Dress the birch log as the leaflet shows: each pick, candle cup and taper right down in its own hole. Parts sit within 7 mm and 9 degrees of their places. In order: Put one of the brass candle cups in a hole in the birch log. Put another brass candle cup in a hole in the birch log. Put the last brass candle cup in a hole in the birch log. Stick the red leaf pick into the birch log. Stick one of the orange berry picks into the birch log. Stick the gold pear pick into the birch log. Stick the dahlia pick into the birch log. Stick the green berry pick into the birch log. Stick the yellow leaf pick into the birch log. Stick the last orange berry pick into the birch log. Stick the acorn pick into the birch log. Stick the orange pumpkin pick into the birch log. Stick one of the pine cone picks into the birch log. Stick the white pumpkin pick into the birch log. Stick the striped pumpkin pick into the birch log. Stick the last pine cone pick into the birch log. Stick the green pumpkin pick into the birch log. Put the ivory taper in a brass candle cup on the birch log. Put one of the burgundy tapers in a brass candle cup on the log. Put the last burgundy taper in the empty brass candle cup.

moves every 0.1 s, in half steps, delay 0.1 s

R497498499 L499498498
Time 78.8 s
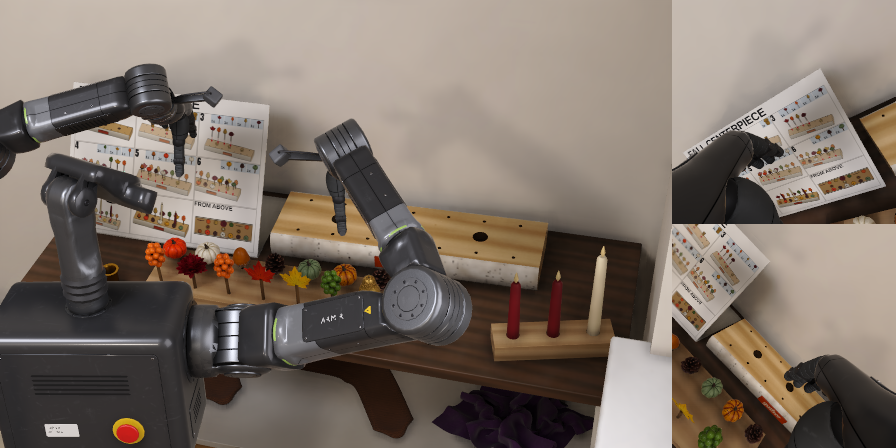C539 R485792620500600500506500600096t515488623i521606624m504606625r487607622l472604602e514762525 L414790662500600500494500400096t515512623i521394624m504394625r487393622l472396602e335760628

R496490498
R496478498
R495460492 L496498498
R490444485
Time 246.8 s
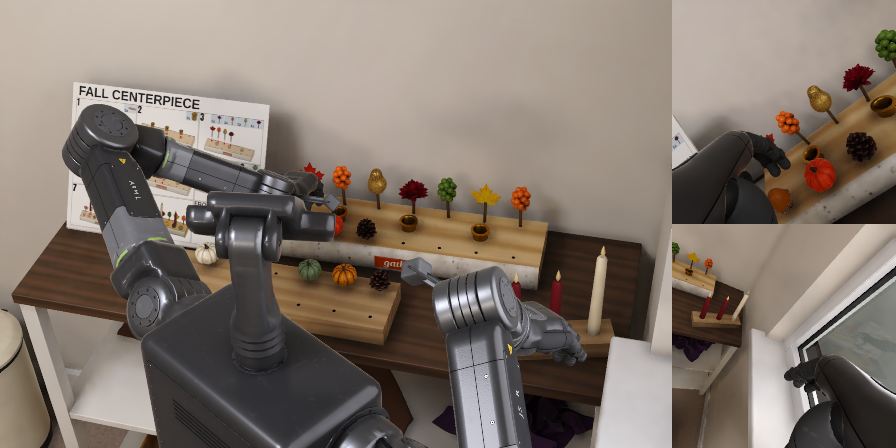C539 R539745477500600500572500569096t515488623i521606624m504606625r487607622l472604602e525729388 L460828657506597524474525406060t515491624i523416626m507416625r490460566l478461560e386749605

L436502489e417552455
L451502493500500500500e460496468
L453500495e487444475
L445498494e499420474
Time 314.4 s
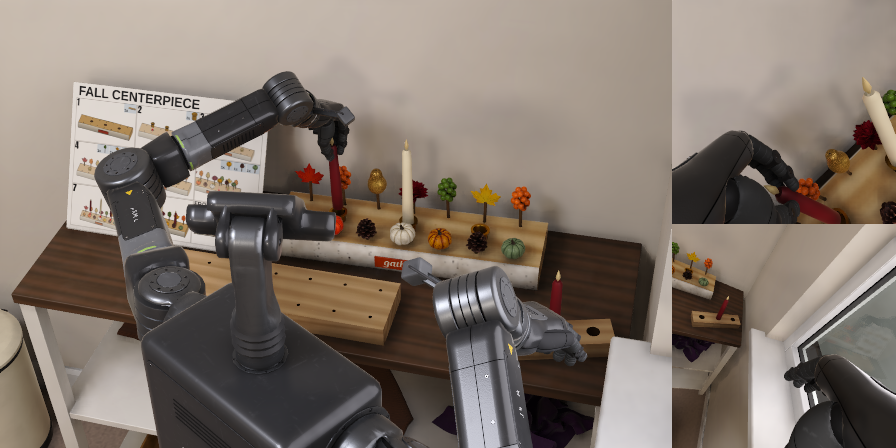C539 R539745477500600500572500569096t515488623i521606624m504606625r487607622l472604602e525728388 L480804677504600508455509411008t514466624i524445625m506440625r490457556l478458551e399771614

L502502498
L502506498
L502508498
L502510500
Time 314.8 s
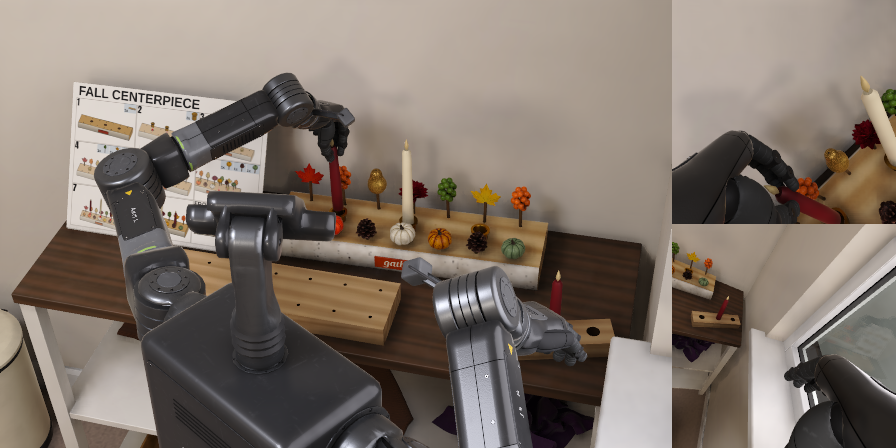C539 R539745477500600500572500569096t515488623i521606624m504606625r487607622l472604602e525728388 L480805677504600508455509411008t514466624i524445625m506440625r490457556l478458551e399772614

L502510500
L502512500
L502510500
L502510500
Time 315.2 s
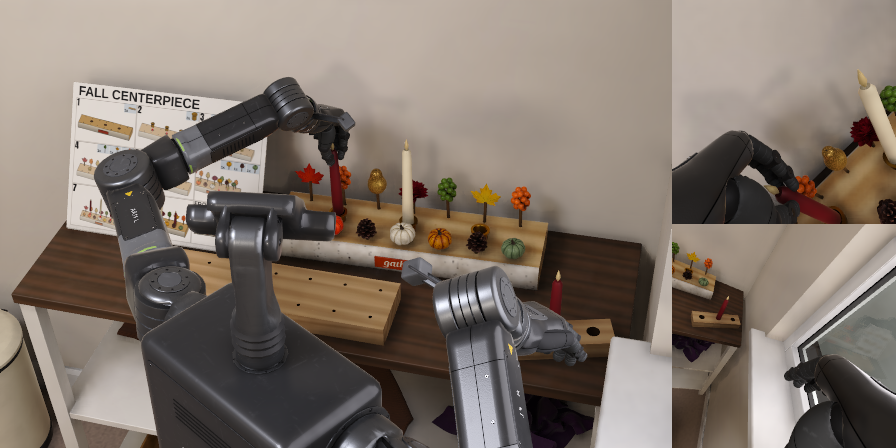C539 R539745477500600500572500569096t515488623i521606624m504606625r487607622l472604602e525728388 L480808677504600508455509411008t514466624i524445625m506440625r490457556l478458551e399772613

L502510502
L502510502
L502510502
L502510500
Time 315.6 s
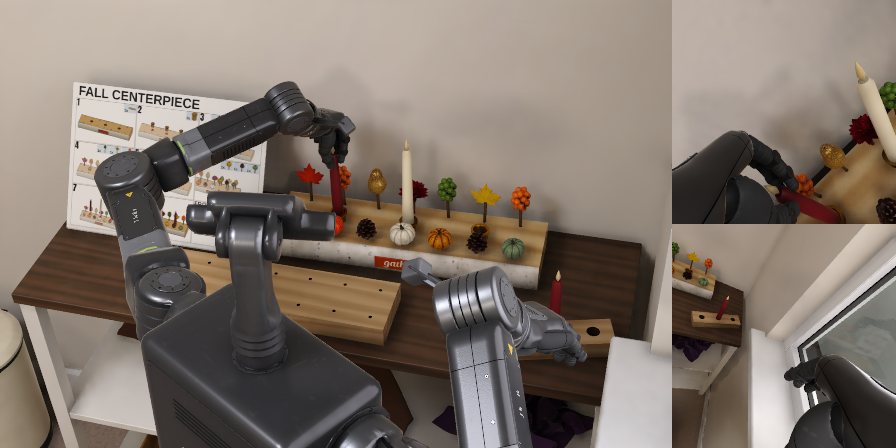C539 R539745477500600500572500569096t515488623i521606624m504606625r487607622l472604602e525728387 L480810677504600508455509411008t514466624i524445625m506440625r490457556l478458551e399773613

L500510500
L500510500
L502510502
L502510502
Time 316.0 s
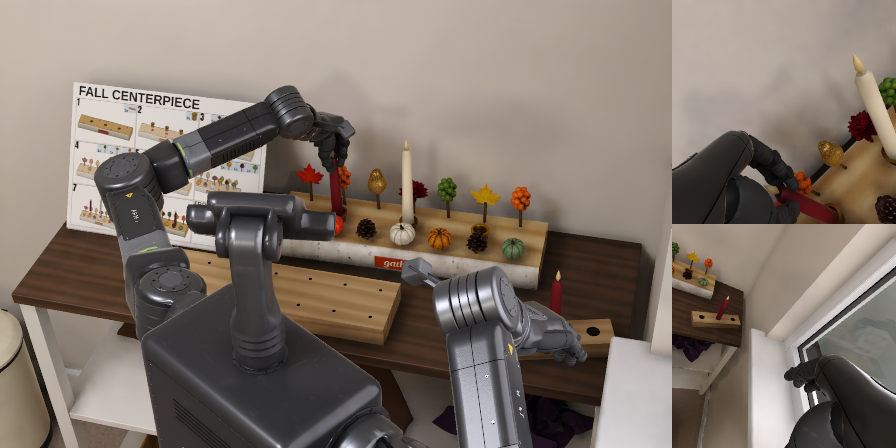C539 R539745477500600500572500569096t515488623i521606624m504606625r487607622l472604602e525728388 L480812677504600508455509411008t514466624i524445625m506440625r490457556l478458551e399773613

L502510500
L502510500
L502512500
L502510500
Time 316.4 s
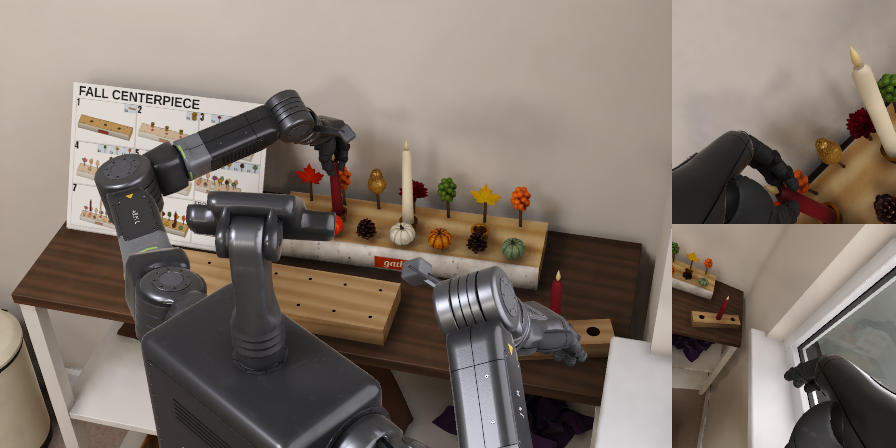C539 R539745477500600500572500569096t515488623i521606624m504606625r487607622l472604602e525728387 L480815677504600508455509411008t514466624i524445625m506440625r490457556l478458551e399774613

L502506500
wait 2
Lt501493498i499503499m500505498
Lt500499500i500501500m500501500
Lt500501500i500499500m500499500
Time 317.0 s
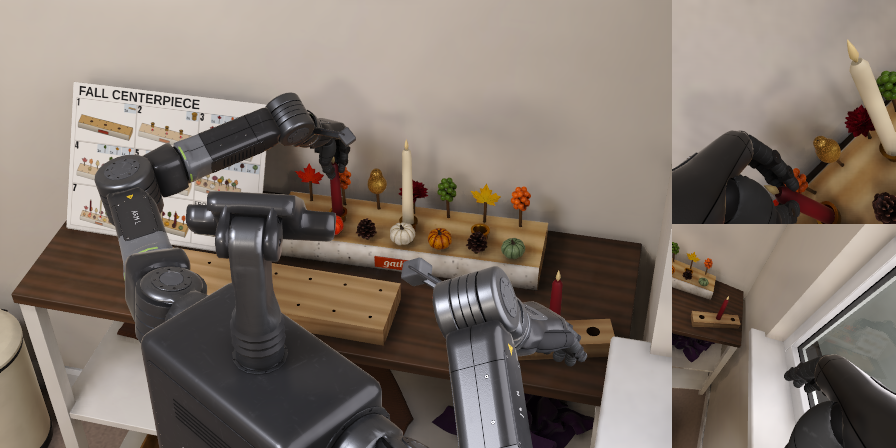C539 R539745477500600500572500569096t515488623i521606624m504606625r487607622l472604602e525728387 L480815677504600508455509411010t514467624i524444625m506440625r490457556l478458551e399774613

Lt500501500i500498500m500498500
Lt500502500i500498500m500498500
Lt500502500i500497500m500497500
Lt500508500i500489500m500492500r500502502l500501501
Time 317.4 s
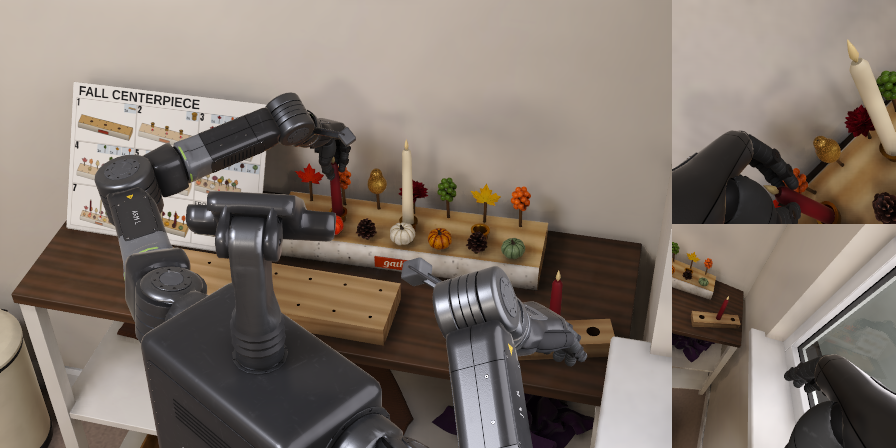C539 R539745477500600500572500569096t515488623i521606624m504606625r487607622l472604602e525728388 L480815677504600508455509411014t514469624i524442625m506437625r490457556l478458551e399774613

L502500500t501509500i500486500m500490500r500501504l501502505
Lm500493500l500501503
Lr500501506l500501506
Ll500501504
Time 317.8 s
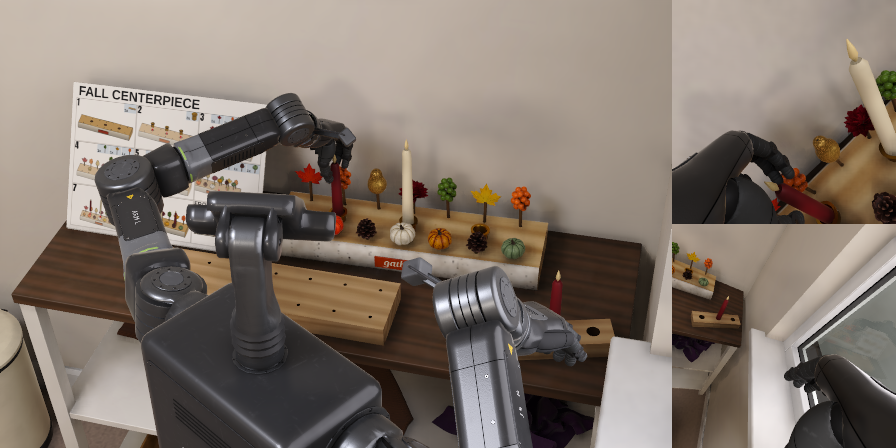C539 R539745477500600500572500569096t515488623i521606624m504606625r487607622l472604602e525728388 L480815677504600508455509411034t515478624i524429625m506428625r490459561l478460555e398774613

Lr500501505
Lr500500502
Lr500500502l501500501
L502492500
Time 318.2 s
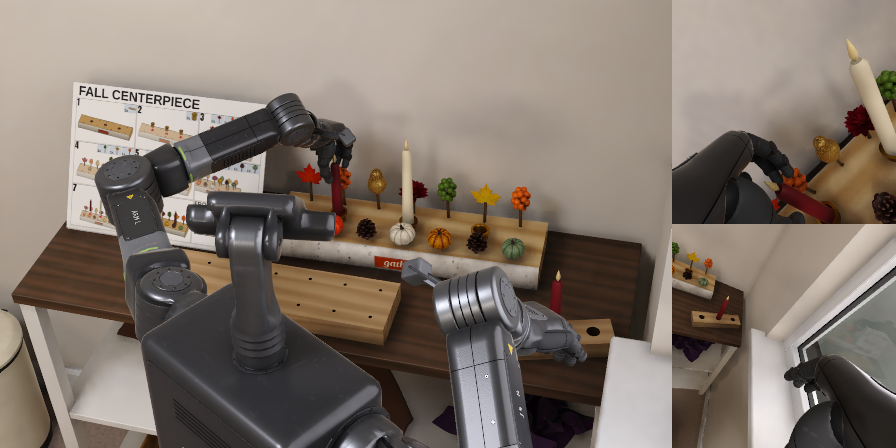C539 R539745477500600500572500569096t515488623i521606624m504606625r487607622l472604602e525728388 L480815677504600508455509411035t515478624i524428625m506428625r490460566l479461559e398774613

L502482500
L502464500
L502444500
L513436487
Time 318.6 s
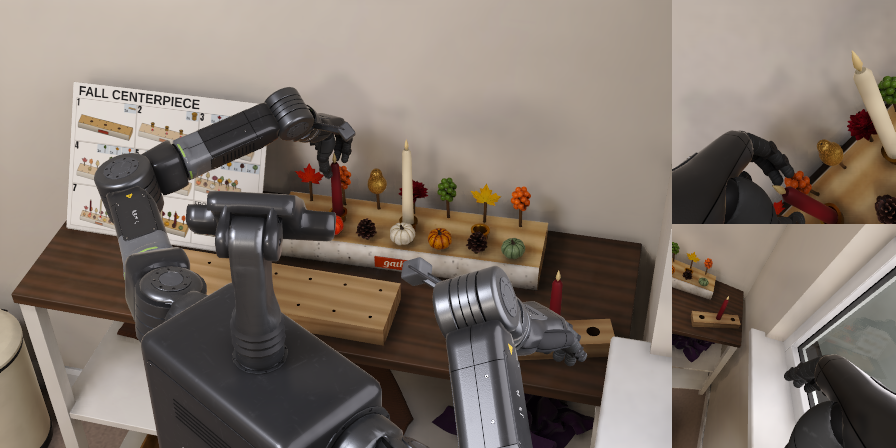C539 R539745477500600500572500569096t515488623i521606624m504606625r487607622l472604602e525728388 L480810677504600508455509411035t515478624i524428625m506428625r490460566l479461559e399773613

L536444458e515480506
L559466429
L573486411
L576502405
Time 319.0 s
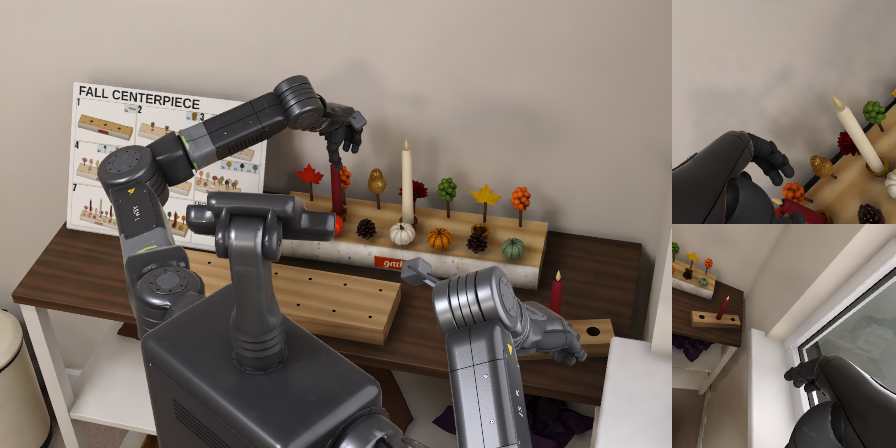C539 R539745477500600500572500569096t515488623i521606624m504606625r487607622l472604602e525728388 L489802666504600508455509411035t515478624i524428625m506428625r490460566l479461559e402771615

L578508403
L578510401e550500513
L578510403
L580508405
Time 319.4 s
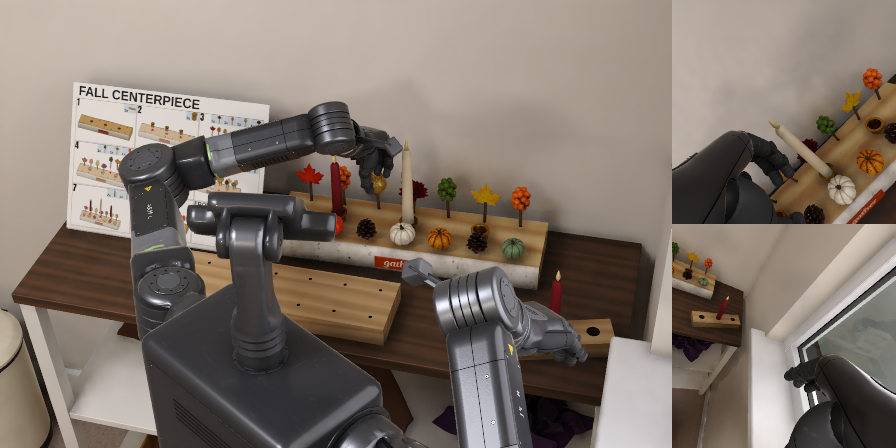C539 R539746477500600500572500569096t515488623i521606624m504606625r487607622l472604602e525729388 L503804647504600508455509411035t515478624i524428625m506428625r490460566l479461559e411771617

L582508406
L587510410
L589510416e597500501
L594510421e602498497
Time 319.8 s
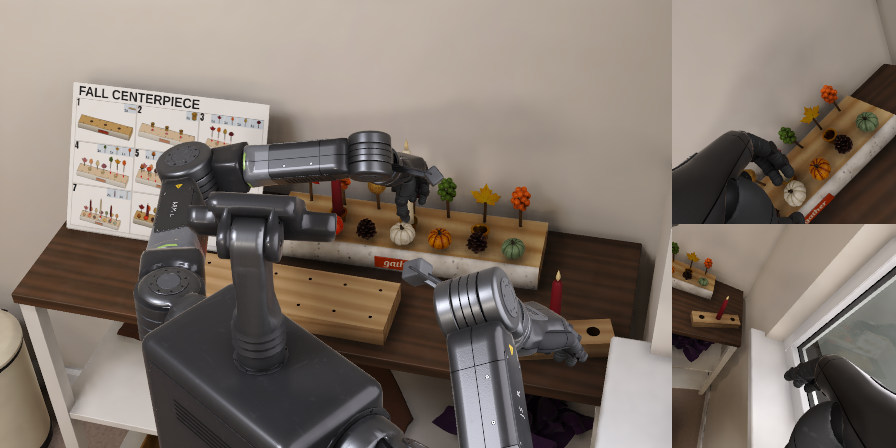C539 R539745477500600500572500569096t515488623i521606624m504606625r487607622l472604602e525728388 L519805629504600508455509411035t515478624i524428625m506428625r490460566l479461559e428773618

L596508425e606498490
L601512430e611504482
L606508436e612502474
L606510442e611502466
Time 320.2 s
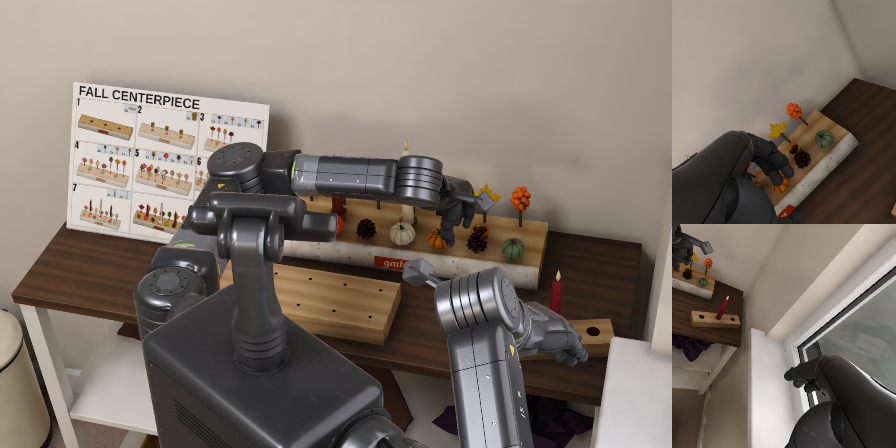C539 R539745477500600500572500569096t515488623i521606624m504606625r487607622l472604602e525728388 L538807615504600508455509411035t515478624i524428625m506428625r490460566l479461559e450772614

L609512448e610502458
L609510452e605498450
L610510454
L600508459
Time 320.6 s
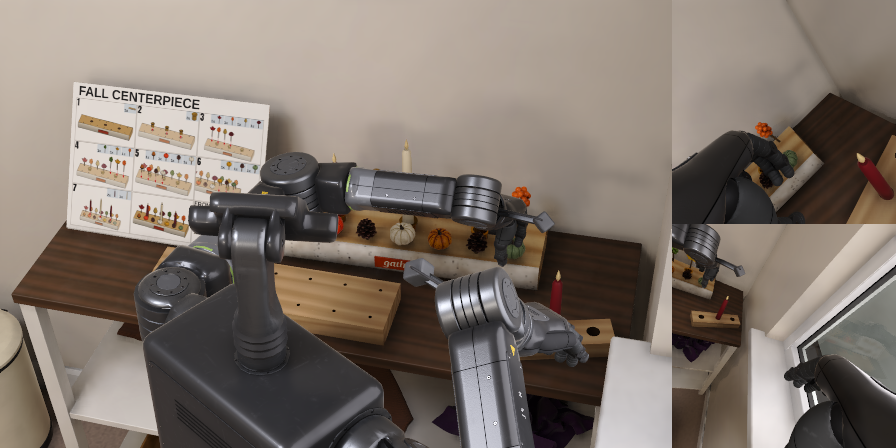C539 R539746477500600500572500569096t515488623i521606624m504606625r487607622l472604602e525728388 L558810604503600508455508411035t515478624i524428625m506428625r490460566l479461559e470772604

L587508464
L564508475
L542510483500502498500
L523508491
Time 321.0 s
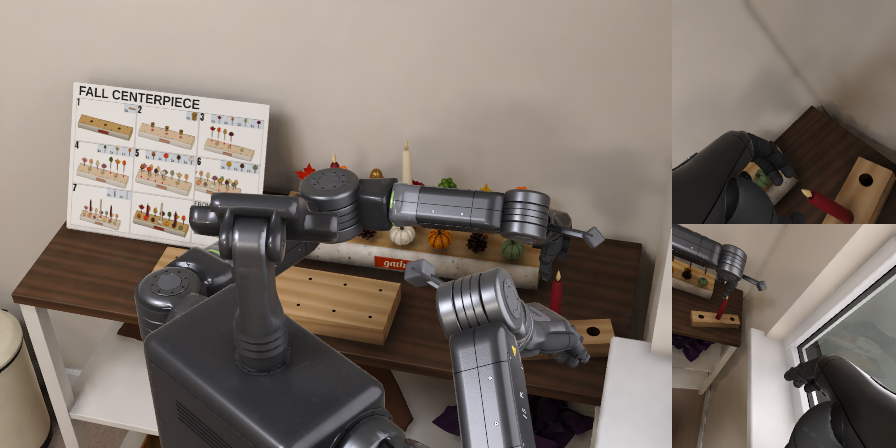C539 R540746477500600500572500569096t515488623i521606624m504606625r487607622l472604602e525728388 L573812598503600507454508411035t515478624i524428625m506428625r490460566l479461559e483773594

L510504497
hold
L498500502
hold
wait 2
